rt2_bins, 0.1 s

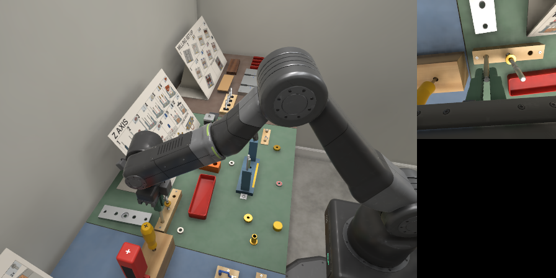R 663 63 120, 0 0 -100, -1 -100 0, 9. Base. Camera 382 483 811, 21 -71 -67, -96 -27 -2

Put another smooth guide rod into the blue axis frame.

0 128 128 133 128 128 128 255 128 128 128
